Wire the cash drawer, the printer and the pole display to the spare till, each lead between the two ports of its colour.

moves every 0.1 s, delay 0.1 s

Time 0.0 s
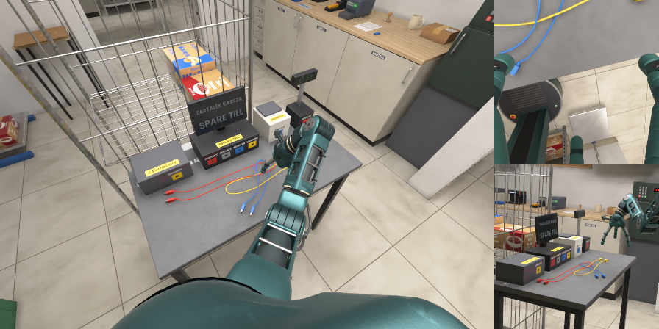C550 R538654370510599509597492479148t500416653i573542653m427542653e523617304 E470551

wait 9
R500500500500501500500
R499501501502504503500t500506500i495497500m505497500
R497502501504509506500t500512500i490494500m510494500
R495504502505513508500t500511500i490494500m510494500
R493506503506515509500t500509500i491495500m509495500
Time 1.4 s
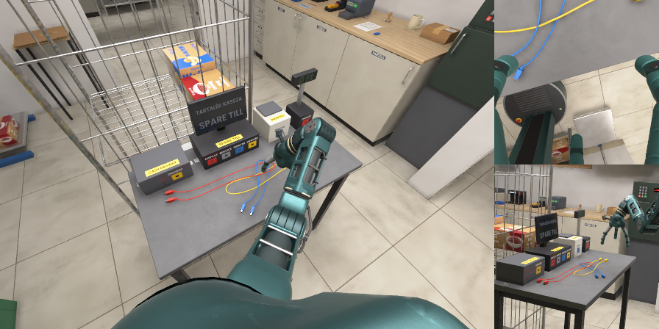C550 R537654370507599511596497472139t500422653i567539653m433539653e523619303 E470551

R491507505507515509500t500506500i491495500m509495500
R488508506507515509500t500505500i491495500m509495500
R487510507507515509500t500505500i491495500m509495500
R486511508507515510500t500507500i491495500m509495500
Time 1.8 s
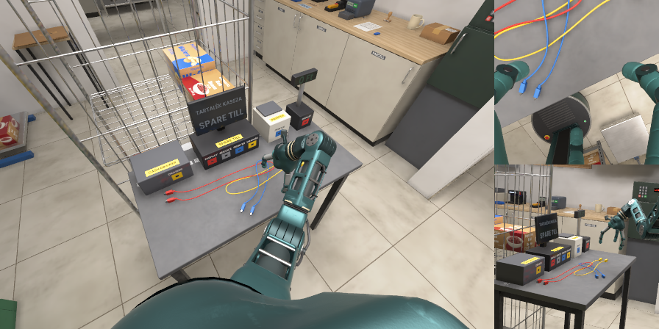C550 R533657373497598520587512452114t500433653i556532653m444532653e522625297 E470551

R485511508507515510500t500508500i491495500m509495500
R484512508506516509500t500508500i490494500m510494500
R483512509507516509500t500508500i490494500m510494500
R483512509507515509500t500508500i490494500m510494500
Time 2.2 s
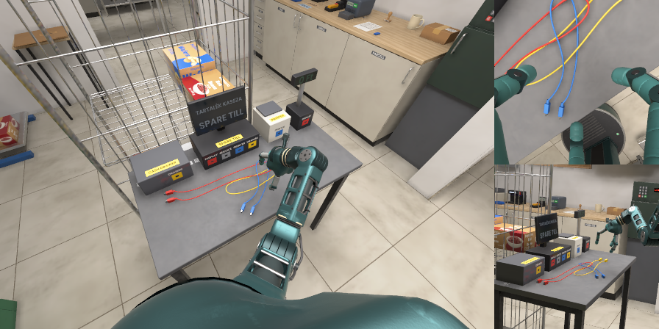C550 R527661376489595531571529436092t500441653i545526653m455526653e518631291 E470551

R483512508507515510500t500508500i489494500m511494500
R483512508507516510500t500509500i489494500m511494500
R485512508507516509500t500512500i489494500m511494500
R485511508507515509500t500512500i489493500m511493500
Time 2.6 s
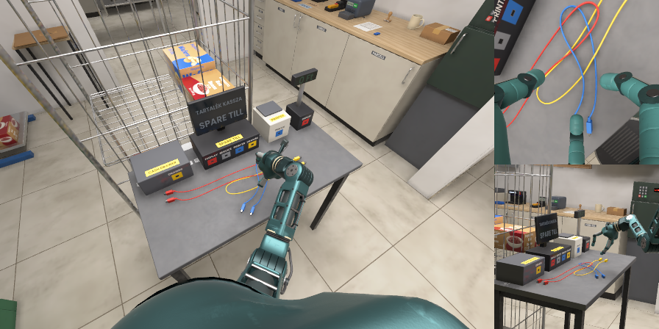C550 R520666381485589543550544426066t500452653i533519653m467519653e512637283 E470551

R486510507507515509500t500513499i489493499m511493499
R487509506507516509500t500513499i494497499m506497499
R490508505507516509500t500513500i495497500m505497500
R492507504507515509500t500512500
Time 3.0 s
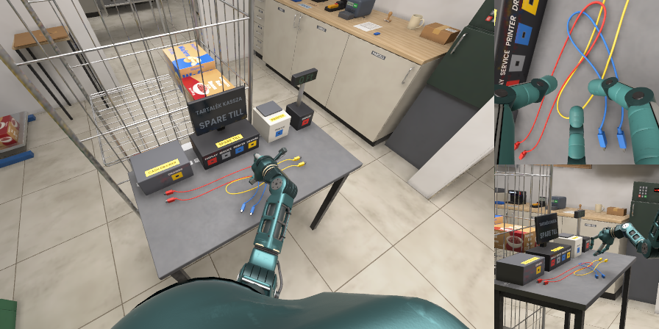C550 R514671384484582555526557422036t500468652i520512652m480512652e506641277 E470551

R494505503506513508500t500503499i493496498m507496498
R496503502504510506500t500514493i479488488m521488488
R498501501502506504500t500502500i497498499m503498499
R499500500501502501500t500510497i492495495m508495495
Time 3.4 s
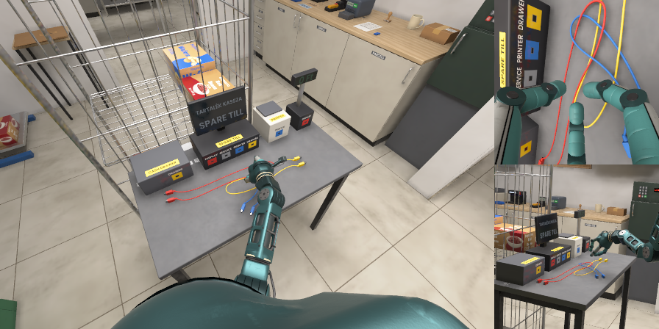C550 R511672386486576564504565424015t500479650i512507650m488507650e503643272 E470551

R500500500t500494503i511506505m489506505
Rt500496502
Rt500495503
R499500500501500500500
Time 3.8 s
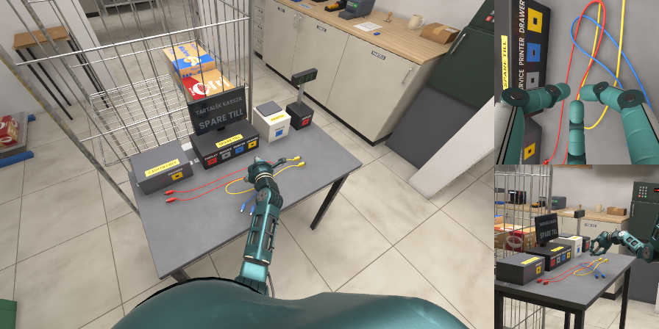C550 R511673386487575565502566425017t500481651i514508651m486508651e502643271 E470551

R495500500505502500500
R489500499510504500500
R475498500513508501500
R462496501514511501500
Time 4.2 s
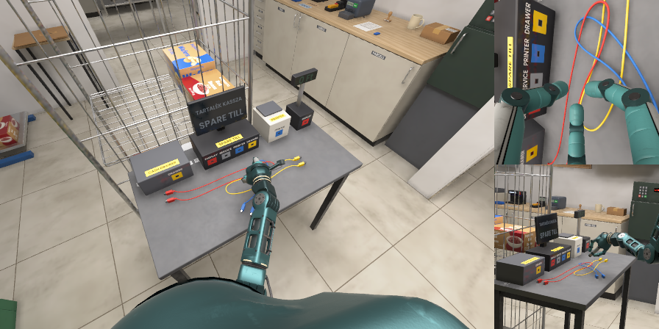C550 R509672386489570570500571430024t500480652i518510652m482510652e500644268 E470551

R451495501512512501500
R448495501508511501500
R452495501502511502500
R458495502497511502500
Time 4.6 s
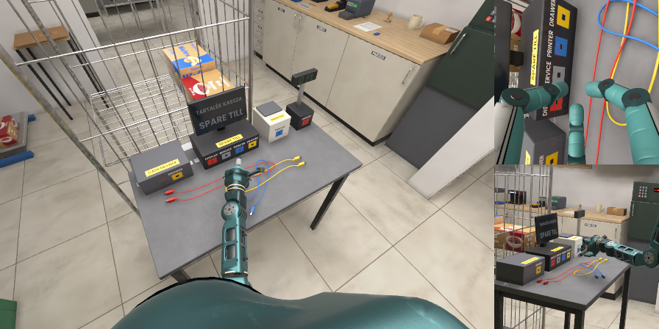C550 R490670387500557582489581443024t500480652i518510652m482510652e494646264 E470551

R464496502493512502500
R471496502489512502500
R478497502486511502500
R486498502486508502500
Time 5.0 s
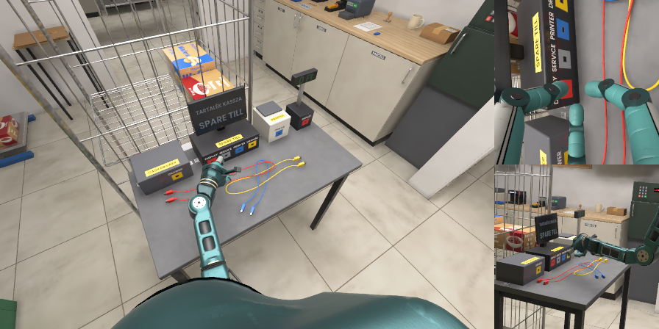C550 R475669387512564576476576439024t500480652i518510652m482510652e486643271 E470551

R492499501490505502500
R497500500495502501500
hold
hold
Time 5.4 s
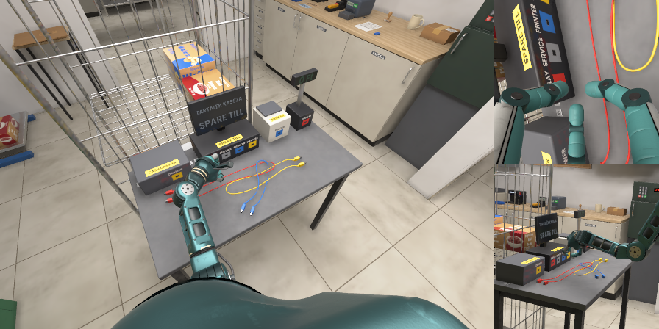C550 R471669387516575564469566431024t500480652i518510652m482510652e482640277 E470551

hold
B500500496
B500500486
B500500473
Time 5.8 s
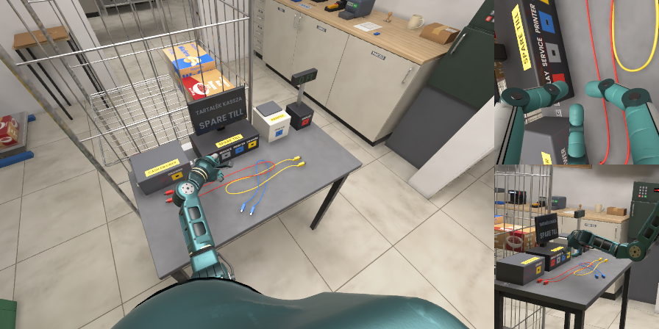C550 R471669388516575564469566431024t500480652i518510652m482510652e482640278 E470551

R502500500 B500500461
B500500450
B500500441
R501500501 B500500434
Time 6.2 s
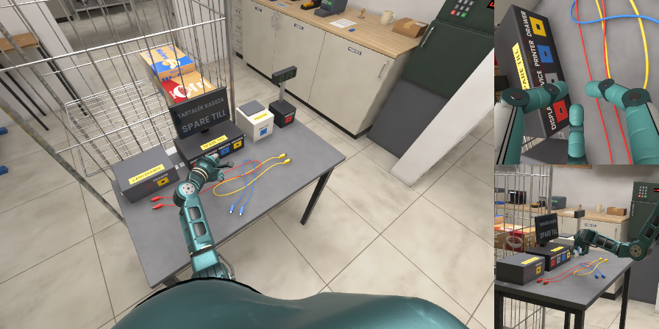C550 R471669388516575564469566431024t500480652i518510652m482510652e482640277 E470551

R501500500500501500500 B500500428
R501499500 B500500424
B500500420
B500500419
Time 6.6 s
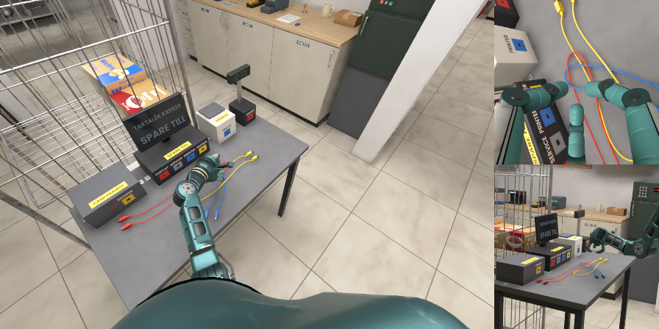C550 R471669388516575564468566431024t500480652i518510652m482510652e482640278 E470551

B500500420
B500500424
B500500430
B500500436
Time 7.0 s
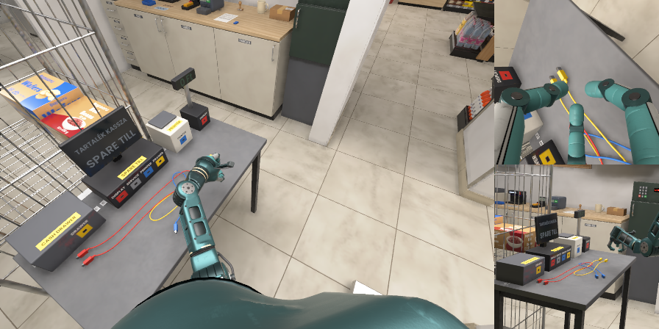C550 R471668388516575564468565431024t500480652i518510652m482510652e482640278 E470551

B500500444
B500500454
R499500500 B500500465
B500500476
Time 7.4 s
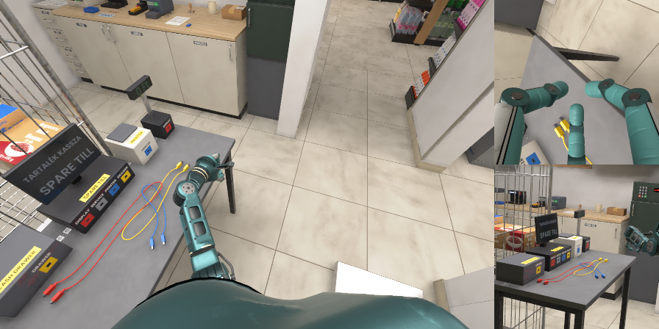C550 R471668388516575564468565431024t500480652i518510652m482510652e482640278 E470551

R498500499 B500500488
R498500499500499500500 B506500502
B518500517
B534501532
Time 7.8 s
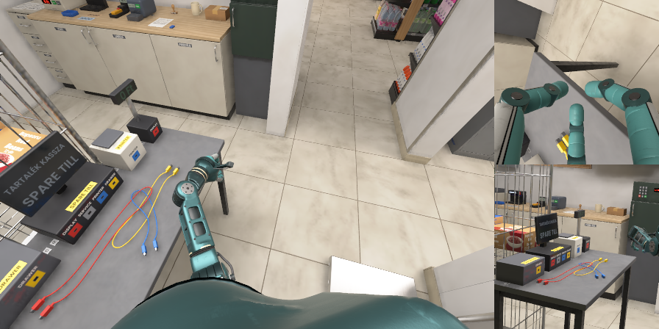C550 R471668388516575564469566431024t500480652i518510652m482510652e481640278 E470551

R496503504 B547502543
B555502549
B557503549
B552502546
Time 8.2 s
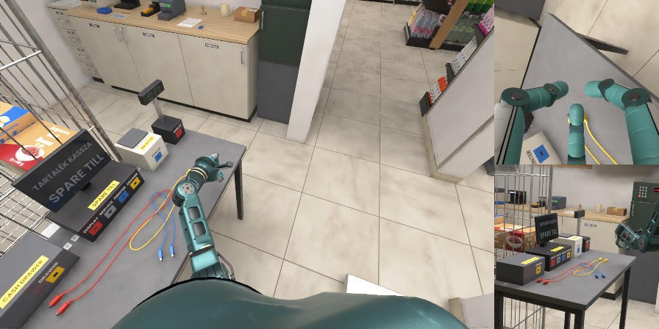C550 R470668388515575564469565431024t500480652i518510652m482510652e481640277 E470551

B542502537
B528501524
B512500510
R504498497
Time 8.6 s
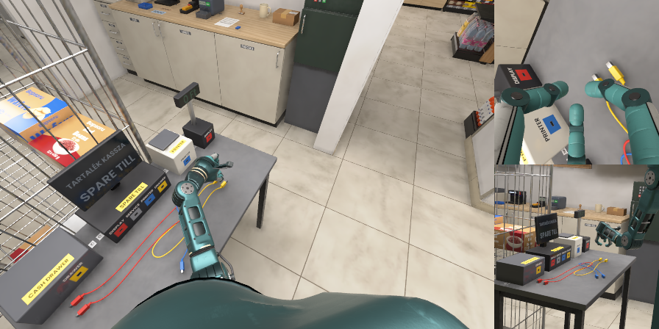C550 R471669387516575564469565431024t500480652i518510652m482510652e483640277 E470551

hold
hold
hold
hold
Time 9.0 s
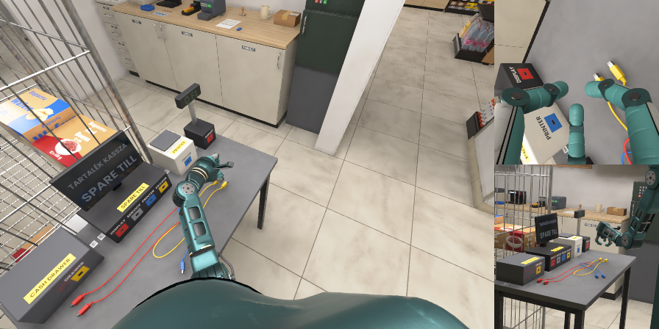C550 R470668388516575564469566431024t500480652i518510652m482510652e481640278 E470551

hold
hold
hold
hold
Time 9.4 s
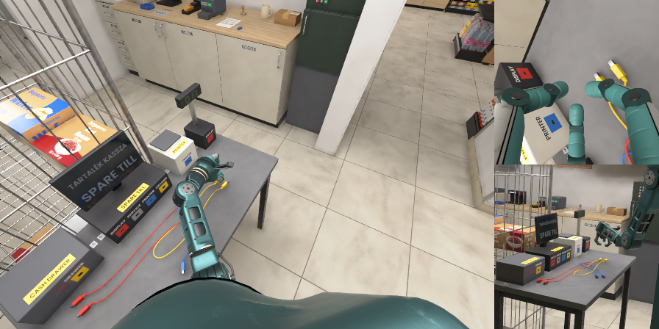C550 R471669387516575564469565431024t500480652i518510652m482510652e482640277 E470551

hold
R499503501
R500509500e500509500
R500517500e500518500
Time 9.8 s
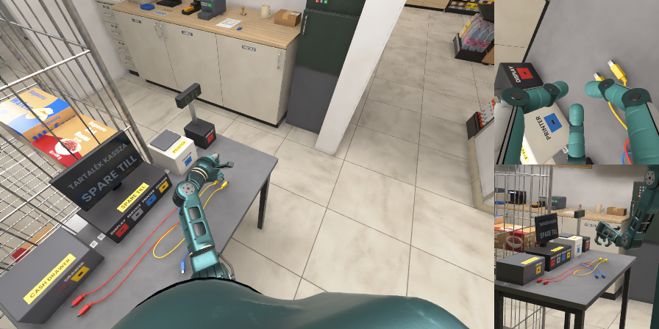C550 R471669388516575564469565431024t500480652i518510652m482510652e482640277 E470551

R501522499e500523500
R500520500e500522500
R500514500e500516500
hold
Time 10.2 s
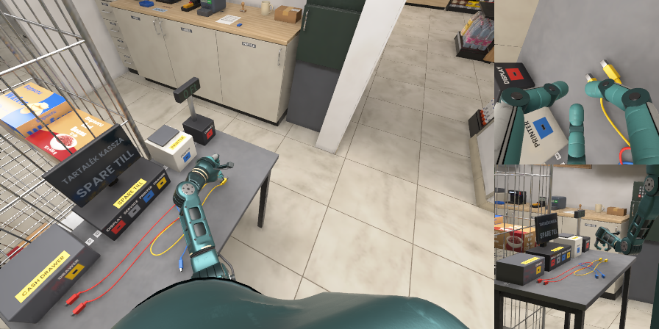C550 R471669387516575564469565431024t500480652i518510652m482510652e482640277 E470551

hold
R500500500
hold
hold
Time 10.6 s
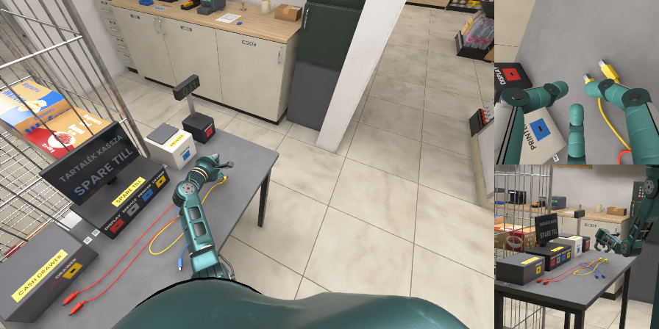C550 R471669388516575564469565431024t500480652i518510652m482510652e482640278 E470551

E504500
E523502
E554505
E588508
E612510
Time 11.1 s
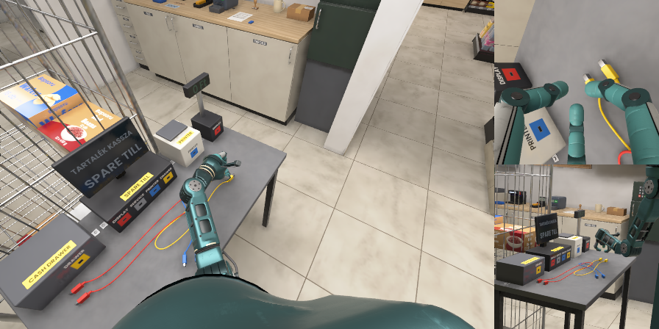C551 R483669390521575563464565434024t500480652i518510652m482510652e485640279 E475551

E620511
E609510
E580507
hold
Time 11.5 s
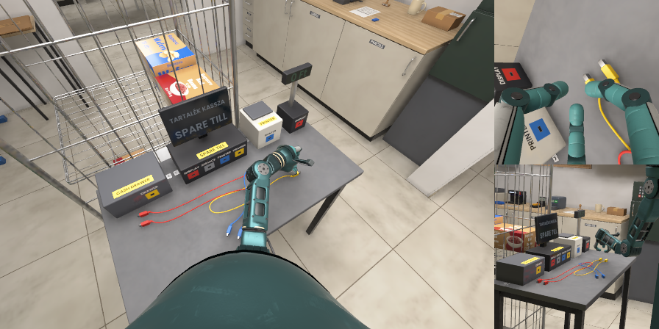C553 R556668382547575546437565458024t500480652i518510652m482510652e508639282 E502554

hold
hold
hold
hold
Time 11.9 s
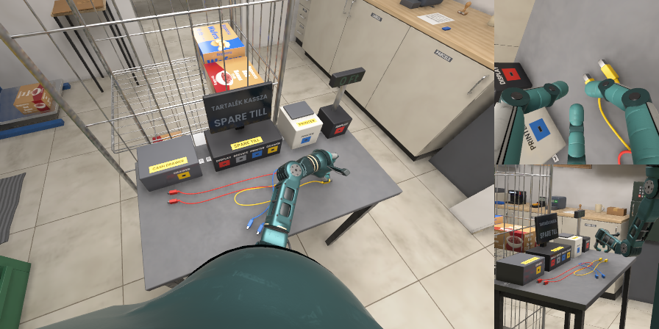C554 R578668371554575538432565468024t500480652i518510652m482510652e515639281 E511554

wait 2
R499508501
R497515502
R497517502
R497515502
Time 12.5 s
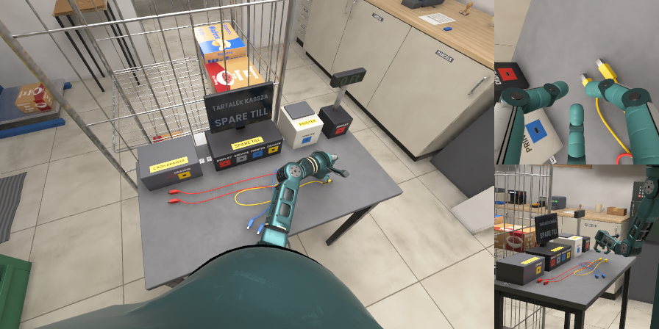C554 R578671372554575538431565468024t500480652i518510652m482510652e515639281 E511554

R498510501
hold
hold
hold
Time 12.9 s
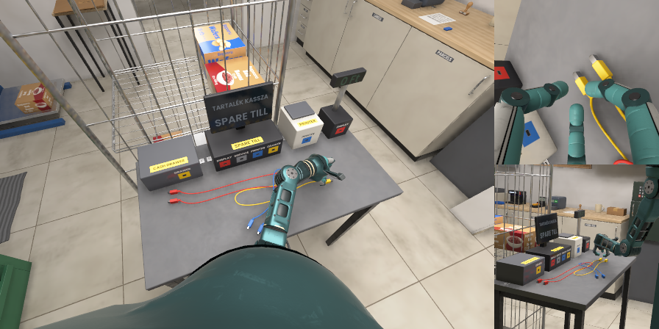C554 R577675372554575538431566468024t500480652i518510652m482510652e515639281 E511554

R502506507500493500500
R504512513499488500500
R504514510499491500500
R501513504
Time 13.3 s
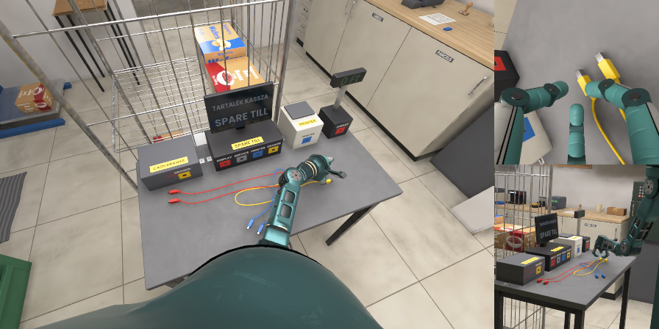C554 R578678376550575543435565461024t500480652i518510652m482510652e516639282 E511554

R500513500
R500511500t500503500i498499500m502499500
R500508499t500505500i498499501m503498500
R501505500t500505500i497499501m504498500
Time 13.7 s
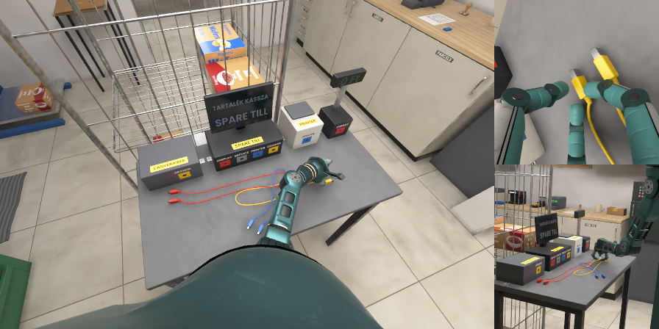C554 R578683376549575543436565460021t500481653i516509652m483510652e517638283 E511554

R501503500t500505500i497498500m504498500
Rt500505500i496498500m504498500
R500501500t500505500i496498500m504498500
Rt500505500i501500500m499500500
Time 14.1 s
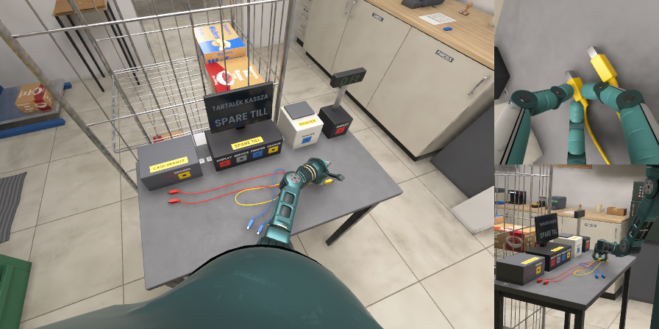C554 R578684376549575543436565460012t500488653i513507653m487508653e517638283 E511554

Rt500501499i499499499m501499499
Rt500505498i493496497m507496497
Rt500506497i491495496m509495496
hold
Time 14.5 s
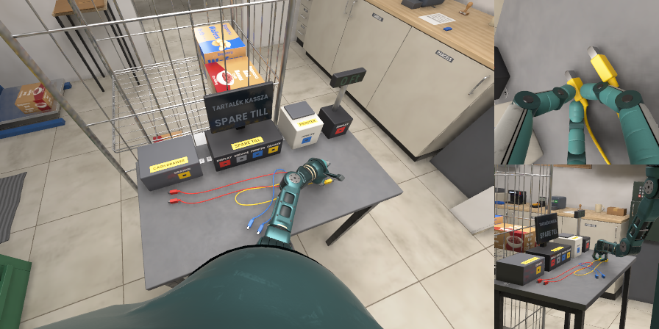C554 R578684376549575544436565460009t500490652i512507652m487507652e517638283 E511554

R500497500
R500491500
R500482500
R500478500
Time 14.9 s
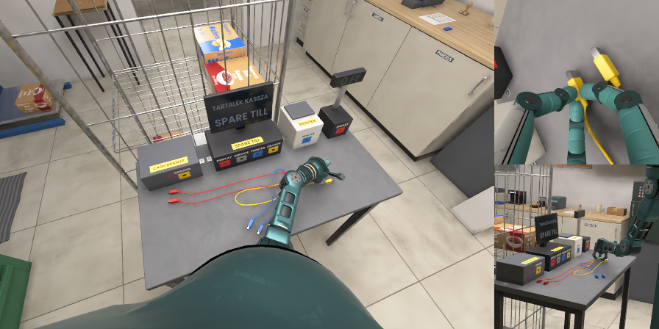C554 R578682376549575544436565460007t500492652i512507652m488507652e517638283 E511554

R500484500
hold
hold
hold
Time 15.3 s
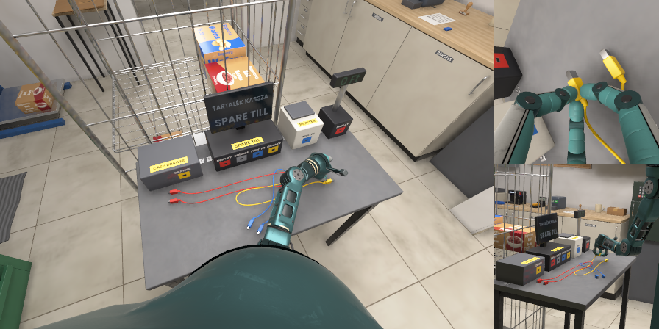C554 R578676376549575544436565460007t500492652i512507652m488507652e516639282 E511554

hold
R499488501502497495500
R498476502503494490500
R496469502503492486500
R495467503502491484500
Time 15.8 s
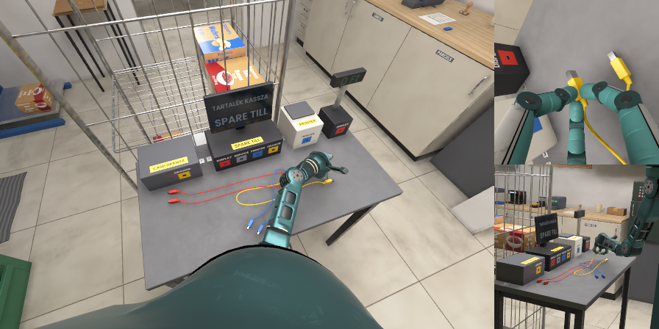C554 R578671376552571547442570459007t500492652i512507652m488507652e515640280 E511554

R494467504501490483500
R493469504500490482500
R493472504499491482500
R492475504498491482500
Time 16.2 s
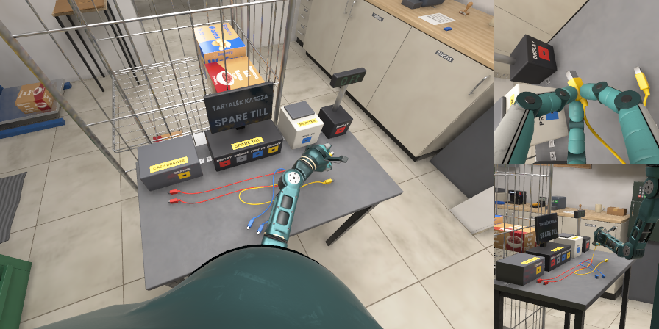C554 R576657378561556556467582453007t500492652i512507652m488507652e513641275 E511554

R490478505497491483500
R489481505495491483500
R489483504494492483500
R488486504494492483500
